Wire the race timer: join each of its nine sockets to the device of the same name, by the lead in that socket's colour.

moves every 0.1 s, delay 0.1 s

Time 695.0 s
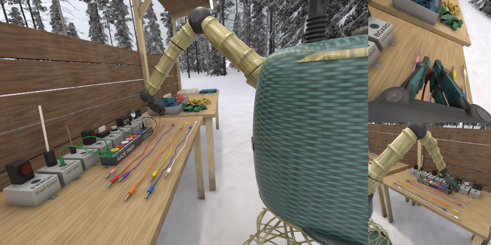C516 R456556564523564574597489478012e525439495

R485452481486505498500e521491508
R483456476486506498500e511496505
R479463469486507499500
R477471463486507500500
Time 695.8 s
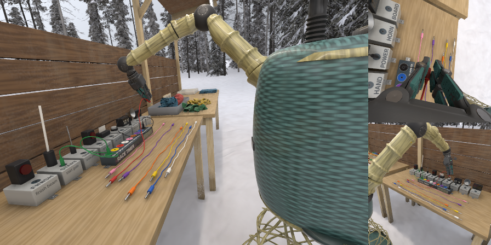C516 R439528537534587536592477467012e531436498

R477498456488509506500e491507501
R478498457488509507500
R479498457488509508500
R480499458488509509500
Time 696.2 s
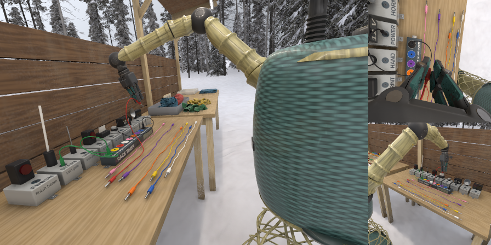C516 R429527518529594515589479460012e527438498

R481499457488509511500
R482499456488509512500
R483499456488509513500
R483501457488508514500
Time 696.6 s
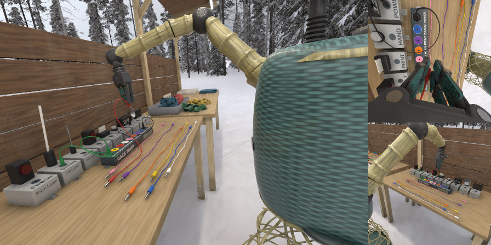C516 R421526499514599495586485452012e529438499

R485505459488507514500e513502516
R486512460487507515500
R488524466487506515500
R492534472488505515500
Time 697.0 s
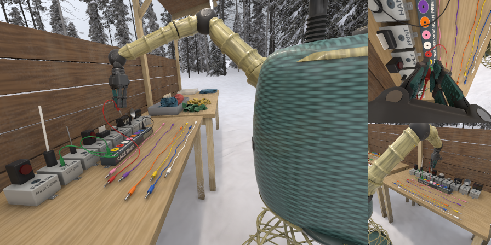C516 R415529481492597476583494445012e533438504

R497543483488504514500
R500548491489503512500
R501546497493502507500
R501540499
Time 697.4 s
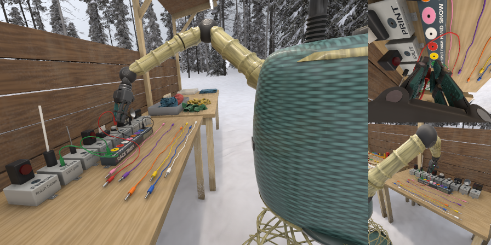C516 R414548475474589462581499442012e537446516

R501532498
R501524498
R500513500
hold
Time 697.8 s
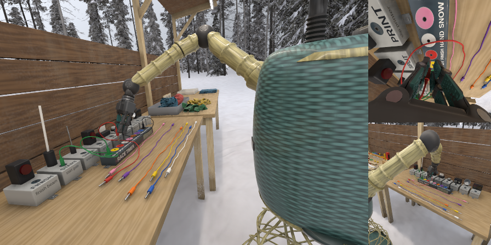C516 R414560475473588462581499441012e533453520

hold
hold
hold
hold
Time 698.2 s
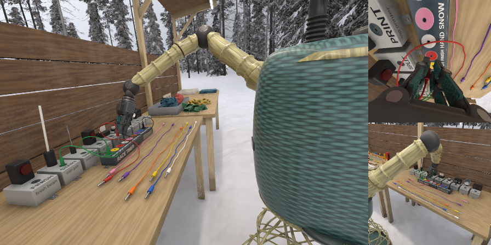C516 R414560475473588462581500441012e533453520

hold
R501506499
R501513499
R501514499
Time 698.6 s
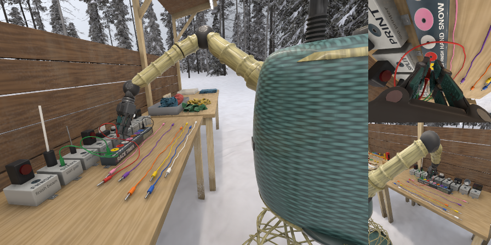C516 R414562475473588462581500441012e532453520

R501511500
R500508500
R500507499
R500504499
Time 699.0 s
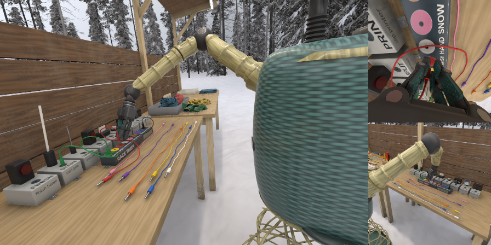C516 R414567475473588462581499441012e531456520

hold
hold
hold
hold
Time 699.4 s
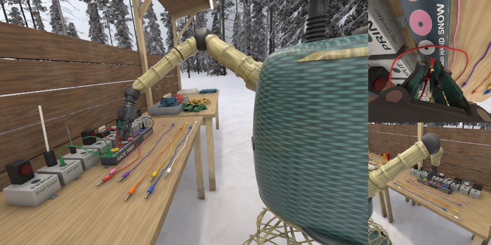C516 R414568474473588462581500441012e530456520

R500501500501500500500
R500504500505500497500
R500508499510500493500
R500510499513500490500
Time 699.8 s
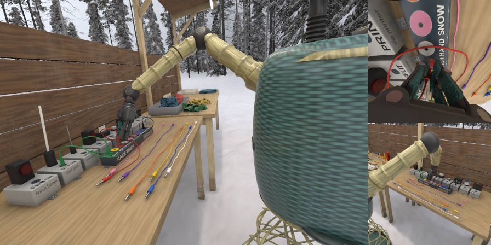C516 R414569474475591466581500441012e529455518

R500509500514500490500
R500512500514500490500
R500514500513501490500
R500514500509501493500
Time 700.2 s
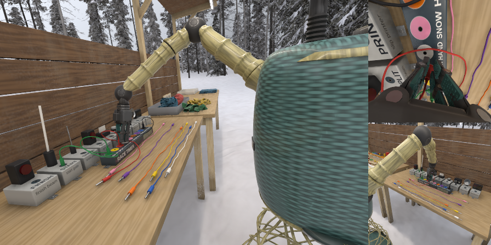C516 R414572474488598483581500441013e519448501

R500517501504500497500
hold
R501518502
hold
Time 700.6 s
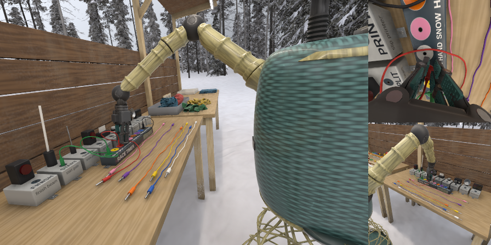C516 R414572474490599487581501442012e516446495

hold
R500507501
R500498501
R500496501
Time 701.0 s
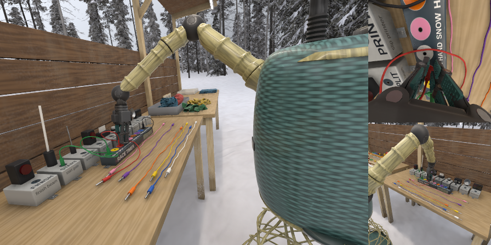C516 R414572474491599487581500442012e516446495

hold
hold
R500496500500500500516
hold
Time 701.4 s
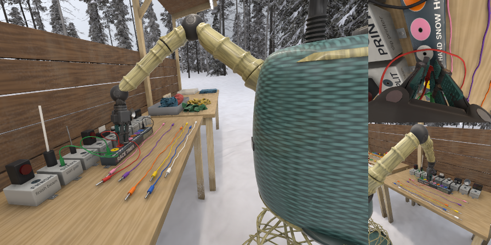C516 R414572474492599489581500441012e516446493

hold
R501499500
R500501500
hold
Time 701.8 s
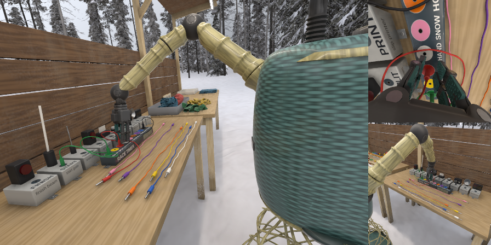C516 R414571474492599489581500441029e516445494

hold
R502489502
R505478505500501500500
R506475506497505498500
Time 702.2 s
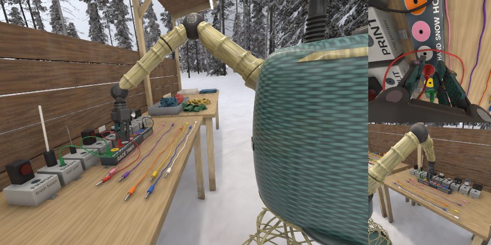C516 R414568475492599489581500441029e517444494

R506479505493510496500
R504484504491513495500
R505484503491515493500
R506484501491515492500
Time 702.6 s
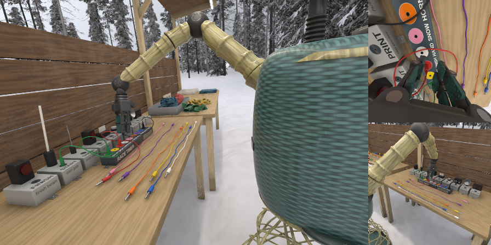C516 R417559477496598479570488430029e522442498

R505484500491515493500
R504484500491515492500
R505483499492514492500
R505483496492514491500
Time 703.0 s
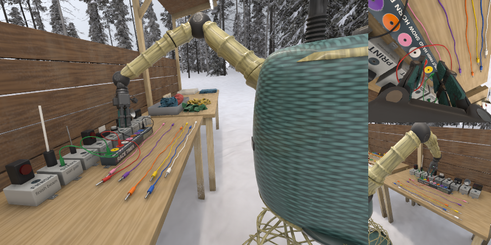C516 R419552478501594467550471418029e525443501

R505484494492515491500
R504485492493515491500
R504486489493514491500
R503488485493514490500e501500501
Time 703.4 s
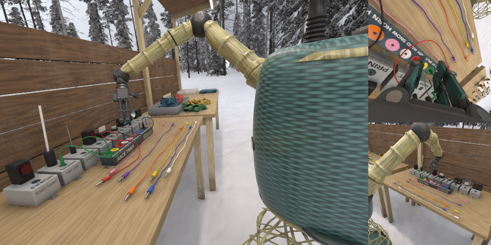C516 R421545475505590456525456414029e527442502

R503491483493514490500e500500499
R502494482493515490500e498499496
R502496480494515490500e497499495
R501498479494514490500
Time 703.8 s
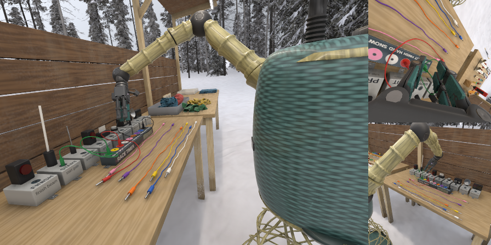C516 R422541467507584446498446416029e527441501

R500499480494514490500
R500501480494514489500
R500502480495515489500
R499502479495515489500
